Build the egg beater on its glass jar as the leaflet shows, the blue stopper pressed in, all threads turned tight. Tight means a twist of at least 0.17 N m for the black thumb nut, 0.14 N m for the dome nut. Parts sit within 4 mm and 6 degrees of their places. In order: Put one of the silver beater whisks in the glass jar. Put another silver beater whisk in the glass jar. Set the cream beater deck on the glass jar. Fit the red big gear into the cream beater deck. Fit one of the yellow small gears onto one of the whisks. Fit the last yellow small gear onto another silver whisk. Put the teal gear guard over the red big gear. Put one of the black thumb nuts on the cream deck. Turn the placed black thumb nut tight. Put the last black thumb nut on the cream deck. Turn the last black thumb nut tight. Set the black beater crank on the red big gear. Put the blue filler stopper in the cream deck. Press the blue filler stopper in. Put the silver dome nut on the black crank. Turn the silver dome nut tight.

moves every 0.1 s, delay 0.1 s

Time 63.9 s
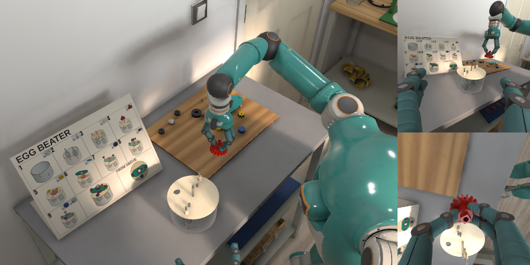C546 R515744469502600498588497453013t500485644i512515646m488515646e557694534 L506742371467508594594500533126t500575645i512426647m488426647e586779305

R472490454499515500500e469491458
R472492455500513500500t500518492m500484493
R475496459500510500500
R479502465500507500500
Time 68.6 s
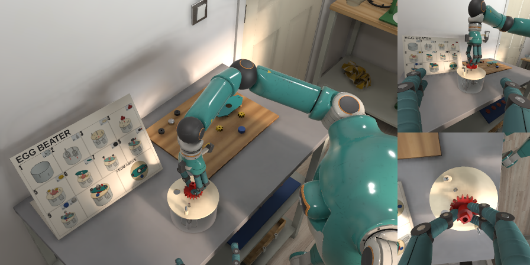C546 R496754436502600498572497430013t500484645i512514645m488514646e534698501 L506742371467508594594500533126t500575645i512426647m488426647e586779305

R500505500
R500506500
R500506500
R500506500
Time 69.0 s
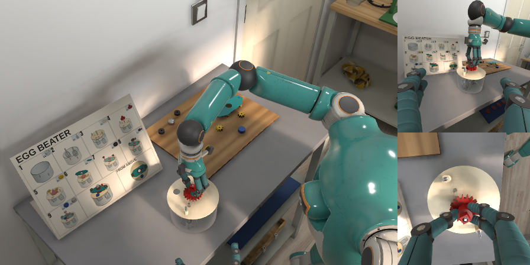C546 R496757436502600498572497430013t500484645i512514645m488514646e534699501 L506742371467508594594500533126t500575645i512426647m488426647e586779305

R500506500
R500505500
R500504500
hold
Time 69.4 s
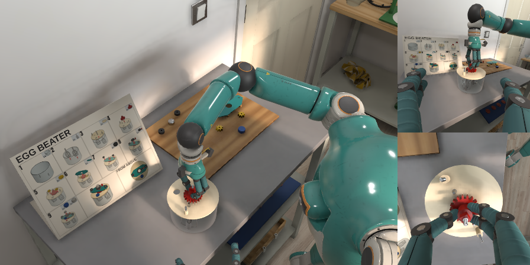C546 R496759436502600498572497430013t500484645i512514645m488514646e534700501 L506742371467508594594500533126t500575645i512426647m488426647e586779305

hold
Rt500517493i500488496m500486495
Rt500508497i500494498m500493498
Rt500499500i500501500m500501500
Rt500498500i500502500m500501500
Rt500497500i500503500m500503500
Rt500496500i500504500m500504500
Rt500490500i500510500m500510500
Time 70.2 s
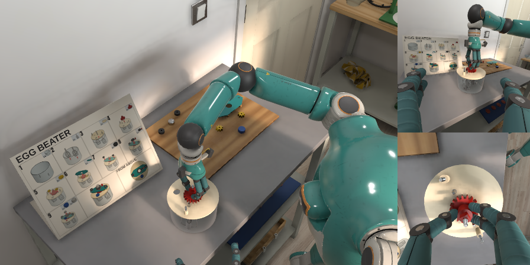C546 R496759436502600497572497430017t500482645i512517646m488516646e534701501 L506742371467508594594500533126t500575645i512426647m488426647e586779305

Rt500488500i500510500m500510500
Rt500488501i500507500m500507500
Rt500491501
Rt500497501i500501501
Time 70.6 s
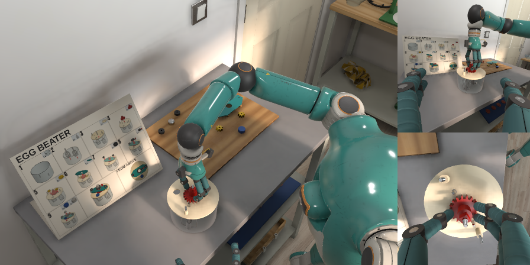C546 R496760436502600498572497430037t500472645i512526646m488526646e534701501 L506742371467508594594500533126t500575645i512426647m488426647e586779305

Rt500502501
hold
R500491500t500503500
R500479500t500503499i500498500m500499500
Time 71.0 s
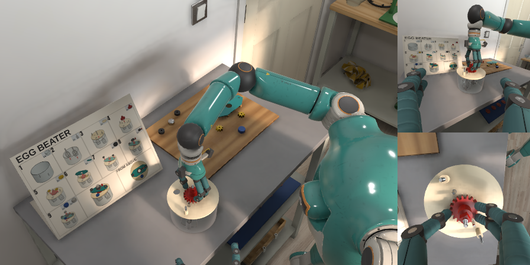C546 R496759436502600497572497430039t500470646i512527647m488526646e534701501 L506742371467508594594500533126t500575645i512426647m488426647e586779305

R500464501t500501500i500500499m500501501
R501455502i500500499
R504462515501501500500i500501500m500501500
R509481533501502500500 L500500500
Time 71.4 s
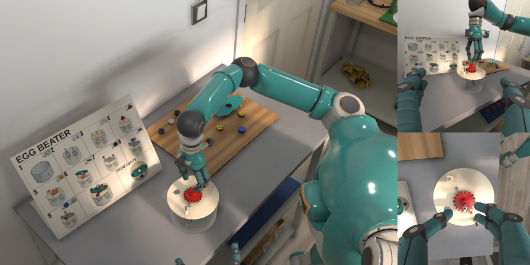C546 R496746436502600497572497430037t500472646i512526646m488527647e535694501 L506742371467508594594500533126t500575645i512426647m488426647e586779305

R512499546500503500500
R513509550500503500500
R513514550501502500500
R513515550501502500500
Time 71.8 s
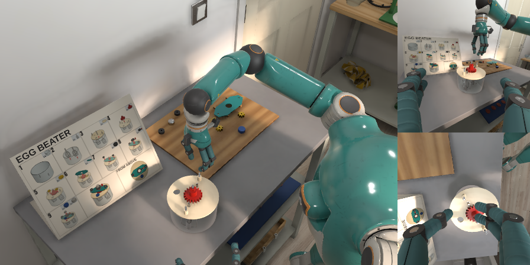C546 R500743454501600498569498428038t500472646i512527647m488527646e542693516 L506742371467508594594500533126t500575645i512426647m488426647e586779305

R513514550501502500500
R513514550501503499500e532502535
R514514550
R514515550500502500500
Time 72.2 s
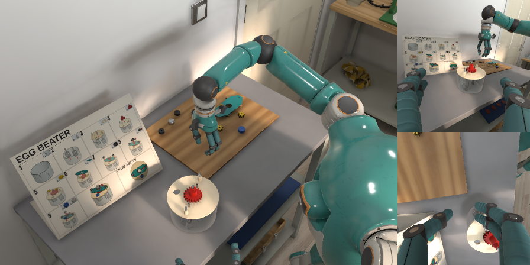C546 R506749475501600499566499425038t500472646i512527647m488527646e555695532 L506742371467508594594500533126t500575645i512426647m488426647e586779305

R513515550500503500500
R513514551501503500500
R513514550501502500500
R513514550501502500500
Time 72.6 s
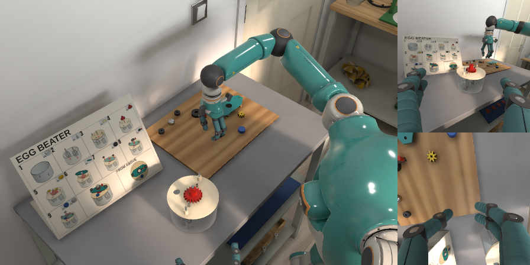C546 R512755497501600499564499423038t500472646i512527647m488527646e570697544 L506742371467508594594500533126t500575645i512426647m488426647e586779305

R513514550501503500500
R513515550501503500500
R512520545
R510526538500502500500
